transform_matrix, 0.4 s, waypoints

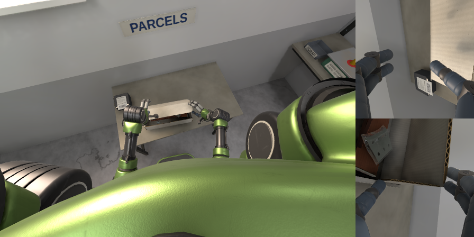R 458 -193 986, 74 57 -35, 28 22 94, 89, tips 0 -53 146, 12 53 146, -12 52 147. L 466 99 1092, 75 -18 -64, -62 15 -77, 54, tips 0 32 145, 12 -40 147, -12 -40 147. Base. Head -12 69. Camera 86 -11 1814, 35 -7 -93, -20 -98 0
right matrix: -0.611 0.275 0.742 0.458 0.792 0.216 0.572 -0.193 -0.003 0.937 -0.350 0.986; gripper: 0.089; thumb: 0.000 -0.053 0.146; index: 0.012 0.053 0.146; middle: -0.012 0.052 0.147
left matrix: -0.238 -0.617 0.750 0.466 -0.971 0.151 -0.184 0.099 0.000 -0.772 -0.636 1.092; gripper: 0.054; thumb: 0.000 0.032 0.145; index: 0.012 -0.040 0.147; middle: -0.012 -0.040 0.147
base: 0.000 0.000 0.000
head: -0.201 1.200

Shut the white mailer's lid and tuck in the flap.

right matrix: -0.611 0.276 0.742 0.458 0.791 0.217 0.571 -0.193 -0.003 0.936 -0.351 0.986; gripper: 0.087; thumb: 0.000 -0.054 0.146; index: 0.012 0.049 0.147
left matrix: -0.143 -0.663 0.735 0.470 -0.990 0.099 -0.103 -0.002 -0.005 -0.742 -0.670 1.079; gripper: 0.056; thumb: 0.000 0.037 0.146; index: 0.012 -0.036 0.147; middle: -0.012 -0.036 0.147
